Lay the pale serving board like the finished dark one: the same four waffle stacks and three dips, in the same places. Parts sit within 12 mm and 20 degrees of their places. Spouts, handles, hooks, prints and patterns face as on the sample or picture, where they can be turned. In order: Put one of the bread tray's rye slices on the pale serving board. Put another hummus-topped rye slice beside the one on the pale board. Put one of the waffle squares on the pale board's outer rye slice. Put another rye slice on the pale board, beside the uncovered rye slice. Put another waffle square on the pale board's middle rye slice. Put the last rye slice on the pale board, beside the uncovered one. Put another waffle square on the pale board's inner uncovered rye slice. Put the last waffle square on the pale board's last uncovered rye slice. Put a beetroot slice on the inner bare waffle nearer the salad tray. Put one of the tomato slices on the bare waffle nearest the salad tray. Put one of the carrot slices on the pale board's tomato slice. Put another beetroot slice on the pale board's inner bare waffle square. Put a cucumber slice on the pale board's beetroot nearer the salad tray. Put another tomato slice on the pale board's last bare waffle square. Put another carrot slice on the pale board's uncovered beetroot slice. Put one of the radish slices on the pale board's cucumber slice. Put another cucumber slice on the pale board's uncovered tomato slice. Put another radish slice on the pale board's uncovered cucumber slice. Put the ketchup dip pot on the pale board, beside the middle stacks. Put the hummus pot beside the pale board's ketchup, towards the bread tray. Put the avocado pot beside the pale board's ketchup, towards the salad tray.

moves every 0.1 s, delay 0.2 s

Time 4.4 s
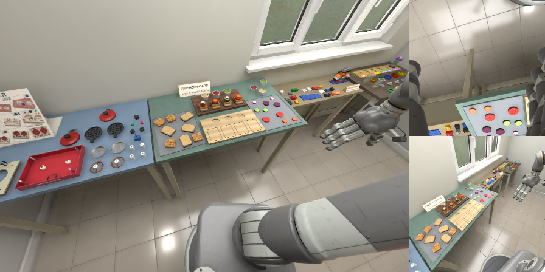C552 R653630342500600500400500505152t500408676i530590678m500590678r470590678e594538266

hold
B504500506
B515500520
B528501538
R498501505 B538502553
B544502559
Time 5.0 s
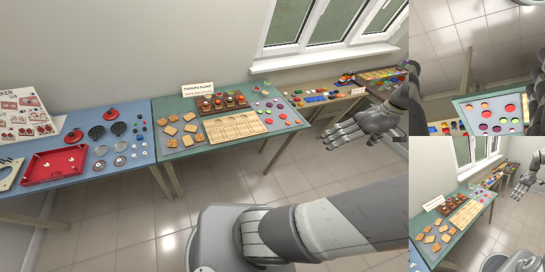C552 R653629342500600501400500505152t500408676i530590678m500590678r470590678e594538266

B543502557
B537502550
B526501536
B512500516
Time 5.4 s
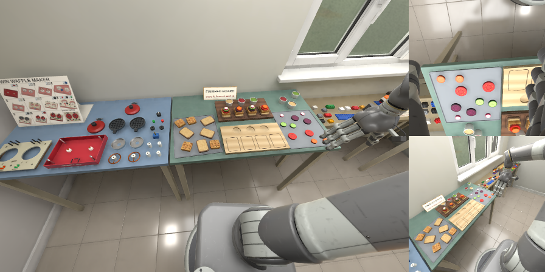C552 R652630342500600500400500505152t500408676i530590678m500590678r470590678e594538262

R502499496
hold
hold
hold
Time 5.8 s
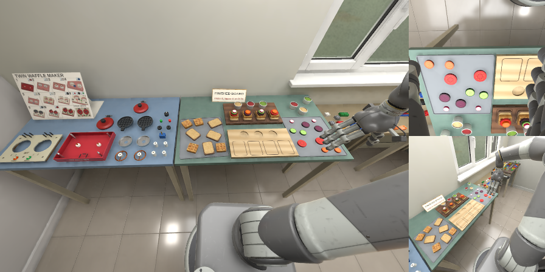C552 R653629342500600500400500505152t500408676i530590678m500590678r470590678e594538266

hold
hold
Ri500501499r500501499
Ri500509496r500509496
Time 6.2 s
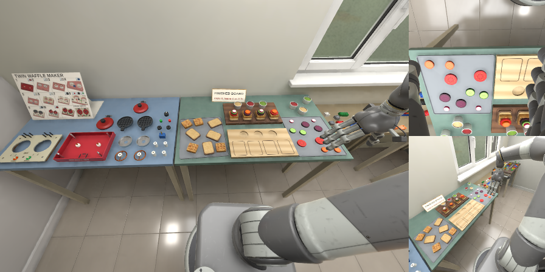C552 R653629342500600500400500505152t500408676i530590678m500590678r470590678e594538266

Ri500517491r500517491
Ri500524487r500524487
Ri500519488r500519488
Ri500516489r500516489
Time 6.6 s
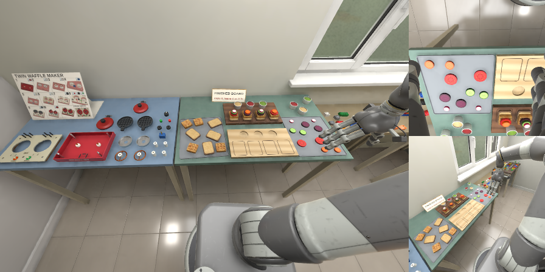C552 R653630342500600500400500505152t500408676i530601673m500590678r470601673e594538266

Ri500512490r500512490
Ri500508493r500508493
Ri500505496r500505496
R498500501t500507500m500494500
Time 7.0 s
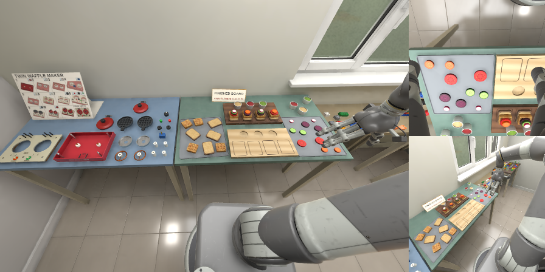C552 R653630342500600500400500505152t500407676i530621660m500590678r470621660e594538266

R494500504500501500500t500512500m500488500
R487500508500502500500t500511500m500489500
R477501514500503500500t500510499m500490499
R467502519500504500500t500508499m500490499
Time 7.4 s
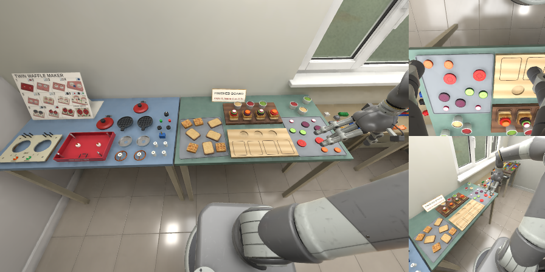C552 R650630344500600500400500506139t500417677i530624657m500579679r470624657e593538266

R460503524500506500500t500507500m500489500
R456505527500506500500t500506500m500488500
R455506527500506500500t500507500m500488500
R455507527500506501500t500507500m500488500e493498512
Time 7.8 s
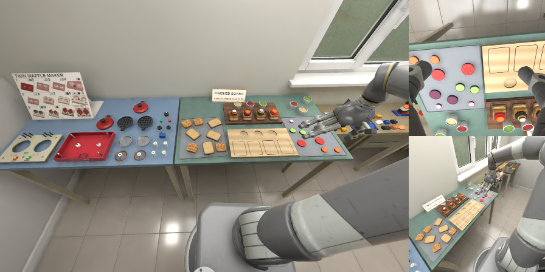C552 R633631354500600500401500515119t500425676i530624657m500567678r470624657e587535271

R455508527500507501500t500508500m500488500e496500513
R456509527500506501500t500508499m500488500
R455509528501506501500t500509500m500488497
R455510527501506500500t500509500m500488492
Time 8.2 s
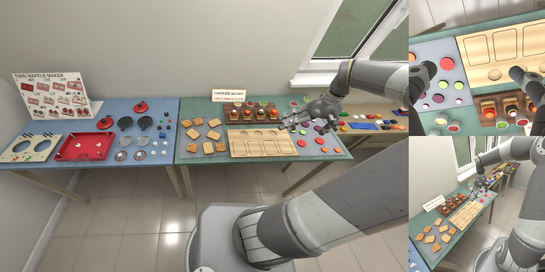C552 R614635366500600499403500524096t500433676i530624657m500553678r470624657e584534278

R456511527501506500500t500510500m500490489
R456511527500506501500t500510500m500495493
R456512527500506501500t500510500m500498496
R456512527501506500500t500509498
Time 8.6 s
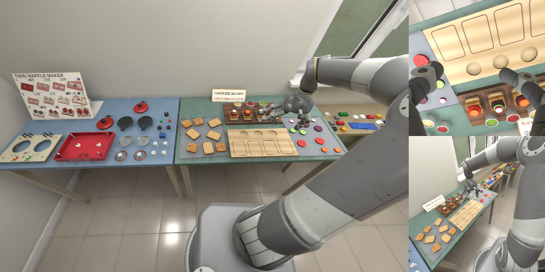C552 R594640379499600500406499534073t500444676i530624657m500539668r470624657e582536287

R455512527501506500500t500512490e497509524
R456513526501506501500t500508493m500498499
R457514526501506501500t500507501i500496503m500489497r500496503
R457514527501506500500t500500499i500501500m500500499r500501500
